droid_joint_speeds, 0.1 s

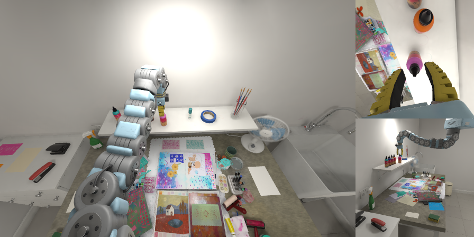R joints -85 31 21 7 -1 -39 77, 508 562 493, 0 1 -100, 56 83 1, 47. Torso joints 477. Base. Camera 267 64 1026, 40 54 -74, 81 -59 0

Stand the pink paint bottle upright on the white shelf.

[0.00, 0.00, 0.00, 0.00, 0.00, 0.00, 0.00, 0.35, 0.000, 0.000, 0.000, 0.00]
